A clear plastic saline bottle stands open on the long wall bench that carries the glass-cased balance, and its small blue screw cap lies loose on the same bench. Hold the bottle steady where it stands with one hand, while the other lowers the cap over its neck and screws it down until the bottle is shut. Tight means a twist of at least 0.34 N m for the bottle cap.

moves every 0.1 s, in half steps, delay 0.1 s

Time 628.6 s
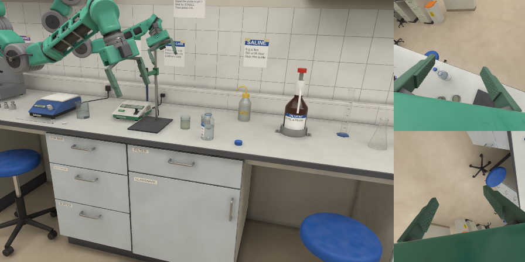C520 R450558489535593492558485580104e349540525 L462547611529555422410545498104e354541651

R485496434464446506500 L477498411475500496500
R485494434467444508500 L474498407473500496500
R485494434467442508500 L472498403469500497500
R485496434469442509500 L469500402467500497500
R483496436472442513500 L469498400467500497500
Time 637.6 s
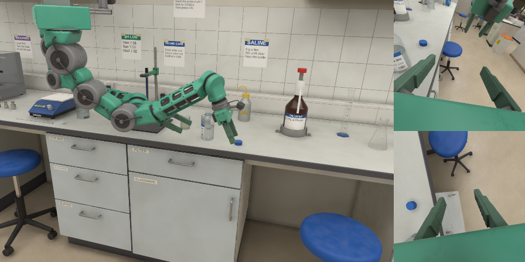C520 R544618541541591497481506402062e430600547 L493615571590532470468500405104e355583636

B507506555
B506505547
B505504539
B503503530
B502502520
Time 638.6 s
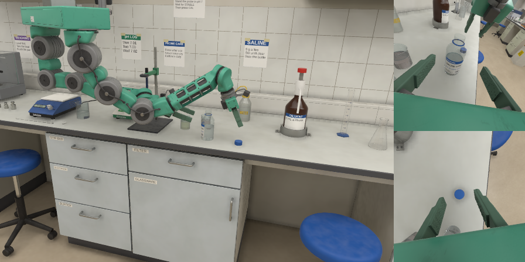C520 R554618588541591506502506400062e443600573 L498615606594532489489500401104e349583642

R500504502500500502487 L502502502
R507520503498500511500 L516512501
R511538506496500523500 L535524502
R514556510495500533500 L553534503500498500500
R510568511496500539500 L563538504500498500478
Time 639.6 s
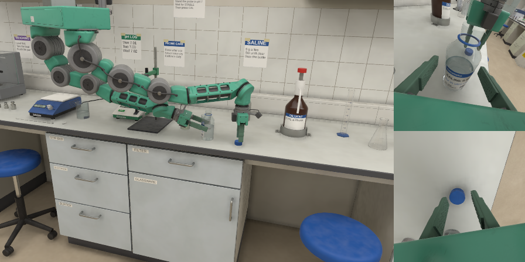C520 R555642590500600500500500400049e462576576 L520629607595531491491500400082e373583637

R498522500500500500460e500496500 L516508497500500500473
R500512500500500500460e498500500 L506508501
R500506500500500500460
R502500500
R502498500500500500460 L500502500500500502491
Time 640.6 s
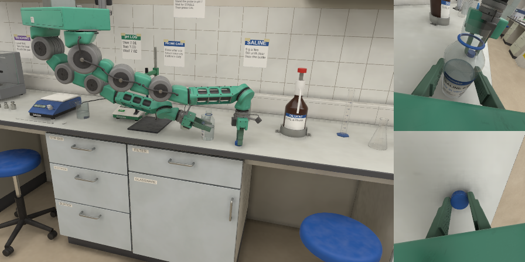C520 R555645590500600500500500400035e462575577 L523630606594532491490500400061e375584637

hold
hold
L500504500
hold
hold
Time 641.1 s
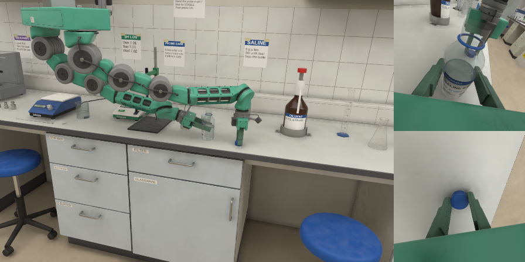C520 R555645590500600500500500400035e462575577 L523630606594532491490500400061e375584637

R496474501500490500500
R490446504500480500500
R477418510500468500500
R460408517500462500500e477534506
R447402523500458500500e471534509
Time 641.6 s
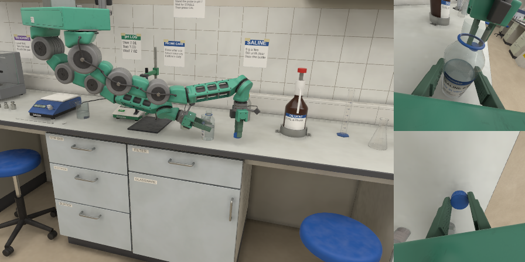C520 R551630592501600500520500402035e458581577 L523630606594532491491500400061e375584637

R438410527498458502500e473524511
R443428524498464502500e478512512
R453446520500472502500
R457456519501476504500
R455458522501476504500
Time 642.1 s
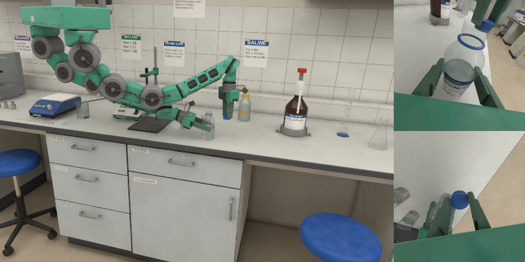C520 R538613598501600500547500411035e452585579 L523630606595531491490500400061e376583637

R451460522500474502500
R447460523500474502500
R443464524498474502500
R440472528500472500500
R440490526500474500500
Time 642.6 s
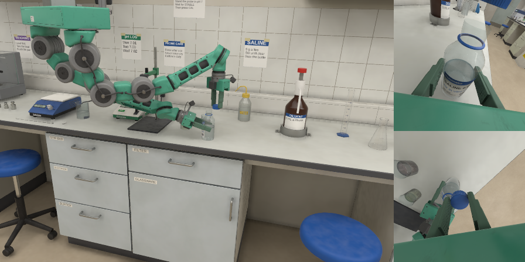C520 R523603604500600500568500427035e439576580 L523630606595531491490500400061e376583637

R460510517e464500500
R483520507500496502500e482502499
R496516503e494502499
Re498502498
hold
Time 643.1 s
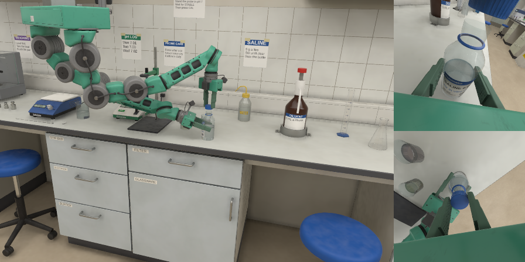C520 R518606607500600500572501431035e434577580 L523630607594532491490500400061e376583637

hold
R500506502
R501512504
R501518504e496506501
R500522502e494506499
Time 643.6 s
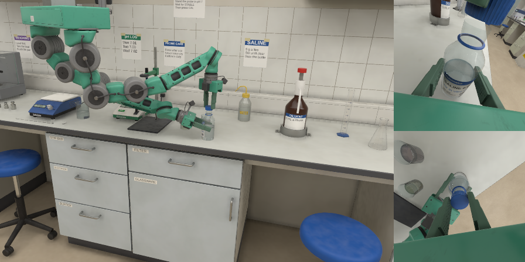C520 R518607607500600500572500431035e434578580 L523630607595531491490500400061e376583637

R500524500e494512499
R500522500500504500500e496514499
R500514500500526500500e496504499
R500508498500552500500e494496499
R500508498500572500500e493494497
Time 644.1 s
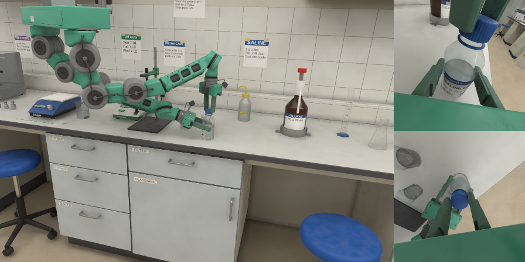C520 R518611607500600501559501419035e433578580 L523630606594532491490500400061e376583637

R500508498498580500500
R499508496498582500500
R499508496500584500500
R499508496500584500500
R499508496498584500500
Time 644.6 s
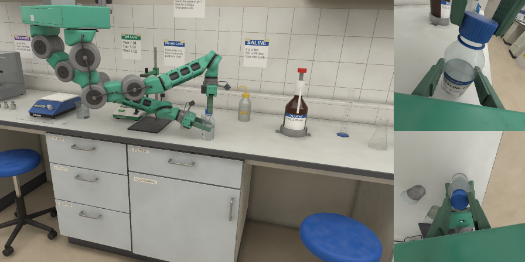C520 R518611607500600501498501400035e432575580 L523630606594532491490500400061e376583637

R498508498498584500500
R497508496500584500500
R497508496500584500500
R497508496500584500500e496502499
R498508498498584500500e500514500
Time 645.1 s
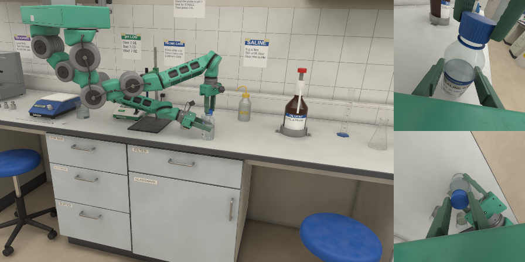C520 R518612607500600501431500428035e431571579 L523630606594532491490500400061e376583637

R496508499498584500500e498510500
R496508499500584500500e498508498
R496508499500584500500e496504499
R498508498500584500500e498502498
R496508499500584500500e498504498
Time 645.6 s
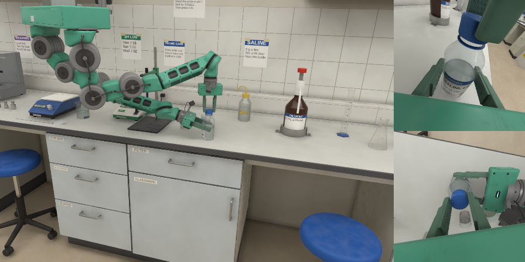C520 R518612606500600500400500493035e430572579 L523630606594531491490500400061e376583637

R496508499500584500500e498506498
R496508499500582500500e498506500
R498508500500582500500e498506500
R498508500500584500500e498506500
R496508501500584500500e498506500
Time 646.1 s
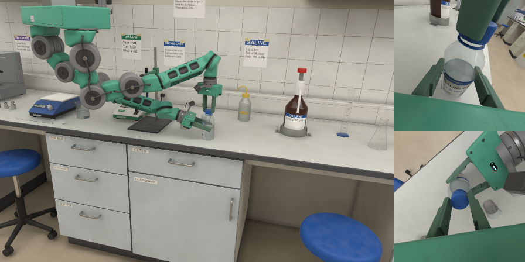C520 R518612607500600500422500562035e430572579 L523630606594532491490500400061e376583637

R496508501500584500500e498508498
R498508500500584500500
R498508500500584500500e498502500
R498508500500582500500e498504498
R498508500500584500500e500508500
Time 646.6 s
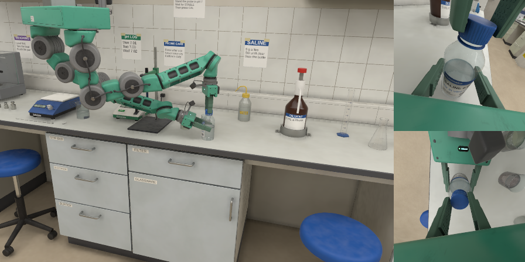C520 R517612607500600500492500600035e430572579 L523630606595531491490500400061e376583637

R498508500500584500500e498504500
R498508500500584500500e498504500
R498510500500584500500e498504500
R500508500500582500500e500504500
R500508500500568500500e500508500
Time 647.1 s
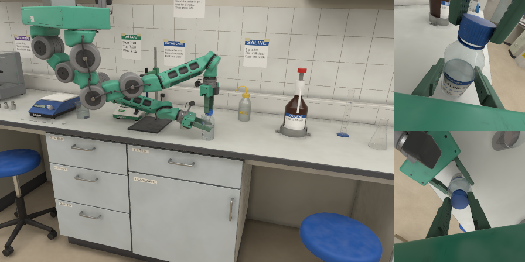C520 R517612607500600500560500580035e430572579 L523630606594531490489500401061e376583637

R498508500500552500500e500506500
R498508500500530500500
hold
hold
R498508498500506502521 L496504501500494502522
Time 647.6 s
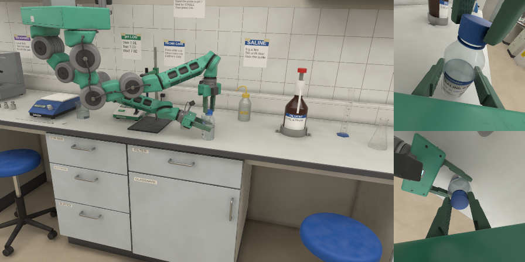C520 R518612608500600500575500566035e430573579 L523630606594531489488500401061e376582637

hold
hold
hold
R498506498500506500500 L498500500500496500500
L502494500
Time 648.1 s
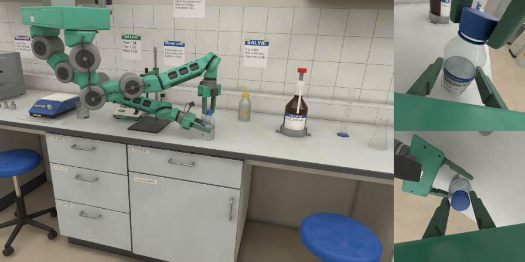C520 R517613607500600500577500564052e430573579 L523631606594532491490500400079e376583637

hold
hold
R500498500 L498498500500500500520
R500484500 L484494501
R500468500502500498500 L468490503
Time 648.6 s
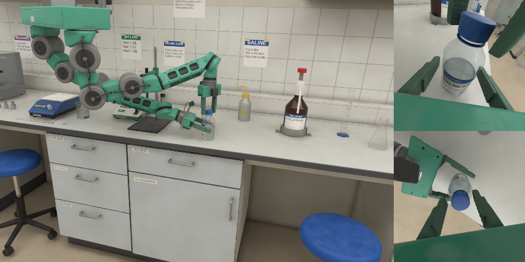C520 R517613607500600500577500564056e430573579 L522630606594532491491500400084e375584636

R500448502504500489500 L448484505
R498436500507500479500e481526493 L436478507
R496426499511500466500e466552491 L428472506
R489428498513500459500e459566487 L426468506e453510510
R485436494513500459500e451562484 L432468505
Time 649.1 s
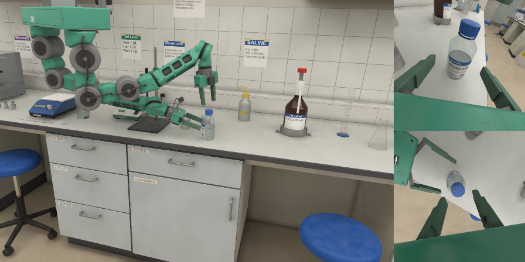C520 R517595607522597507575478563056e424579577 L505624608594532491491500400104e356588641

R481452493512500464500 L446474505
R487470494508500476500 L468482505
R496486499
R504496501500500498500
hold
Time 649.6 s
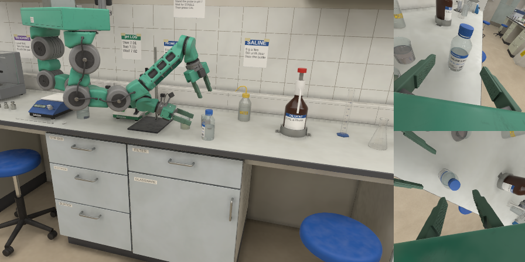C520 R514588606539591513569462561056e417587575 L498620609594532491491500400104e349589643

hold
hold
hold
hold
hold
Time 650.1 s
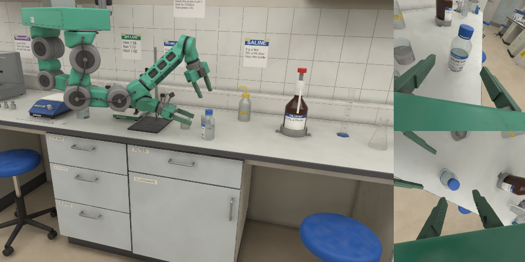C520 R514589606539591513569462561056e417587575 L498620609594532491491500400104e349589643

hold
hold
hold
hold
hold
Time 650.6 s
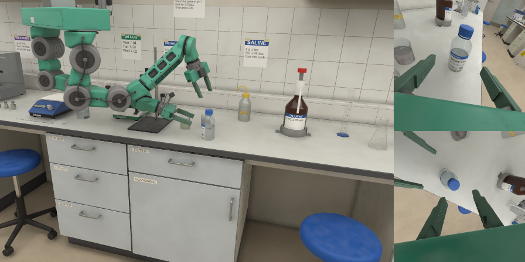C520 R514589606539591513569462561056e417587575 L498620609594532491491500400104e349589643

hold
hold
hold
hold
hold
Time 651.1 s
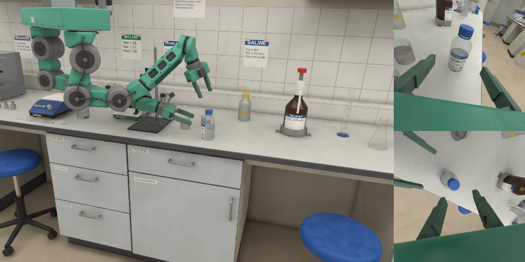C520 R514589606539591513569462561056e417587575 L498620609594532491491500400104e349589643

done
